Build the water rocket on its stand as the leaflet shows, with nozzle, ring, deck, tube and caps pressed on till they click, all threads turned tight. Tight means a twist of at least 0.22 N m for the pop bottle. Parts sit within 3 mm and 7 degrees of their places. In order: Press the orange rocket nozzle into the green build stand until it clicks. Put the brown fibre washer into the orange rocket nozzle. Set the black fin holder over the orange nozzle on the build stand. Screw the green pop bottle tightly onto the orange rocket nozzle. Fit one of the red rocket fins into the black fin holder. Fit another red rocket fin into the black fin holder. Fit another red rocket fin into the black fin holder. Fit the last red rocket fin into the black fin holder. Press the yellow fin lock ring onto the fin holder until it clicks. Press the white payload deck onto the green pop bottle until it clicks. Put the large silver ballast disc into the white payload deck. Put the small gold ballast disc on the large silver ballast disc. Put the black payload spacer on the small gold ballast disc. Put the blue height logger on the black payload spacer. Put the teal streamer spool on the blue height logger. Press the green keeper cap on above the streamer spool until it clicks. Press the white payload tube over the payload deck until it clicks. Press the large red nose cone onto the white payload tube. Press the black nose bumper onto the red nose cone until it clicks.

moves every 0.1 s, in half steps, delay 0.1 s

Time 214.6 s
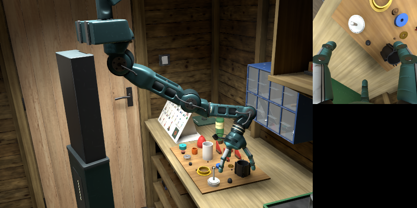C519 R581674541500600500584500554148t500416653i573542653m427542653e532598551

hold
R507496509502492498500t500506500i495497500m505497500
R520490524504482494500t500512500i490494500m510494500
R530476547508464495500t500511500i490494500m510494500
R536462571514446495500t500509500i491495500m509495500
R537448589514432497500t500506500i492495500m508495500
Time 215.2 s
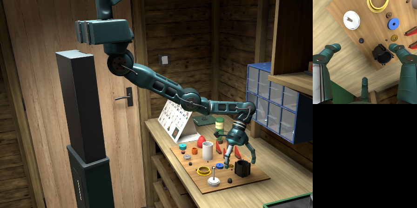C519 R586670548503600506572494570127t500428653i562536653m438536653e532598553

R530440599512422499500t500505500i497498500m503498500
R522434602510416501500t500505500i497498500m503498500
R512428601508412503500t500501500i492496500m508496500
R504424599502410504500t500518500i470483497m530483497
R497422592496408506500t500501500i500500499m500500499
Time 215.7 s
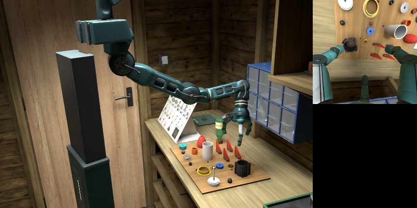C519 R592652576493599514502486599107t500435653i552530653m448530653e532595567

R491420586492408505500t500498500i508505500m492505500
R486416579488410505500t500493499
R482412571480410504500
R481408565474412504500
R483408557472418504500
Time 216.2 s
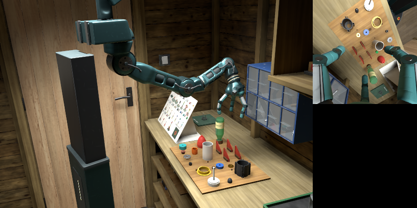C519 R589629597485598489426496567108t500437652i554531653m446531653e529591584

R484410549470426502500
R487426537472440500500
R490448523480460500500
R495470512488478501500
R500488504
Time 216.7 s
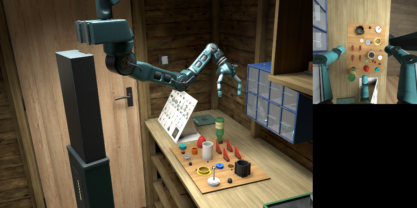C519 R585609607498592461402505517109t500437652i554531653m446531653e523588597

hold
hold
R500502500500500500500
R498500500
R498504502t500507500i498499499m502499499
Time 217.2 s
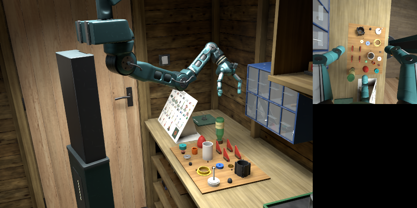C519 R586608607499592460401505515109t500437652i554531653m446531653e523588598

R496522506502500498500t500513500i493496499m507496499
R491544511506500498500t500513500i490494500m510494500
R482570521508500499500t500507500i489494500m511494500
R474592528510500497500t500503500i489494500m511494500
R464606529514500495500t500503500i490494500m510494500
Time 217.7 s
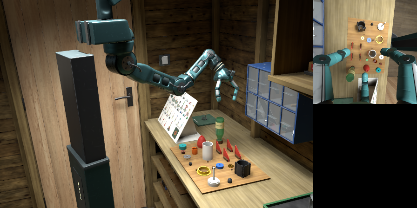C519 R583620611500593464401506516083t500451652i543525652m457525652e519593597

R458612527516500495500t500508500i491495500m509495500
R452612524516500497500t500511500i496498500m504498500
R448610520516502499500t500505500i496498500m504498500
R443608515516502499500t500504500
R437606513518502499500t500509498i487492497m513492497
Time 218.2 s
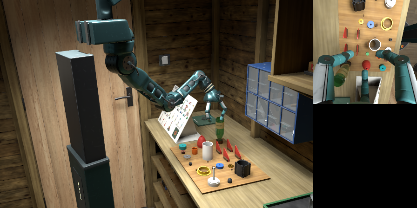C519 R570651618502598478402506517062t500460652i534519652m466520652e506612592

R431604509518504501500t500502500i499499500m501499500
R429598504518504501500
R430588500518504501500t500497501
R436576497516504503500
R452556496512502503500
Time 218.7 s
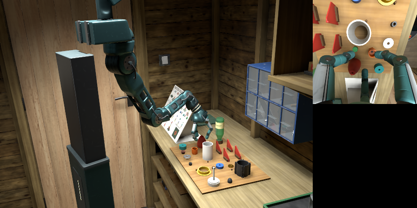C519 R551678620501600495402502521056t500463652i531518652m469518652e489627581

R468534497508502503500
R484514499
hold
R500500500
hold
R502502500500502500500t500503500i497499500m503499500
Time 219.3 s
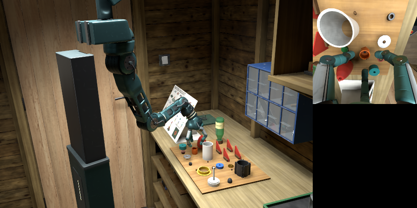C519 R545684620500600500403500523057t500463652i532518652m468518652e483630575

R502512500500512500500t500505500i496498500m504498500
R502522500500522500500t500505500i496498500m504498500
R500528502500524500500t500505500i496498500m504498500
R500530502500520500500t500505500i496498500m504498500
R500528500t500505500i496498500m504498500
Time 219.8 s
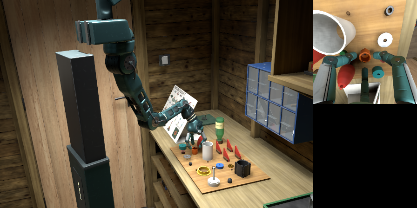C519 R545690620500600500407500537045t500469652i527516652m473516652e484629577

R500522500t500505500i496498500m504498500
R500512500t500505500i496498500m504498500
Rt500505500i496498500m504498500
Rt500505500i496498500m504498500
Rt500501500i500500501m504498500
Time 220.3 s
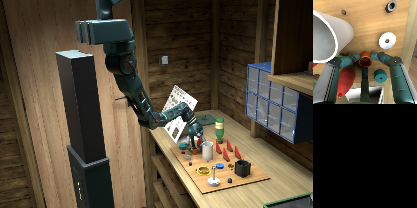C519 R545694620500600500408500539032t500477653i522513653m478512652e485629578

Rt500501500i499499500m501500500
Rt500506497i492495496m506496497
R500496498t500510496i487492494m511494495
R502476500t500510496m511494495
R502450500500502500500
R503422492
R504410480500504500500
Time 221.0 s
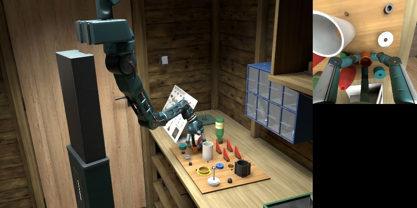C519 R546688620500600500408500540029t500479652i521512652m480511652e485629578

R503428462500506502500t500510496i487492494m512493494
R502456444500508504500t500511495i485491493m514492493
R501482418502512504500t500513494i483490491m515491492
R498496396502516504500i483490492
R489500381502520506500t500508497i488493495m510494496
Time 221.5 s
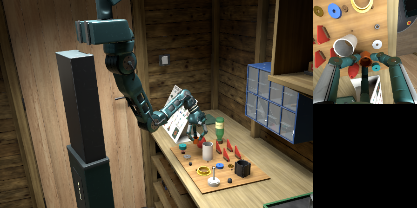C519 R546672607498600501411498546028t500479652i521512652m481511652e484631572

R478496374502522506500t500509496m511494495
R466492373502522504500t500510496i486492493m513493494
R456490378502520504500t500512495i484491492m515492493
R447488391504518504500i483490492
R447486407502518504500m515491492
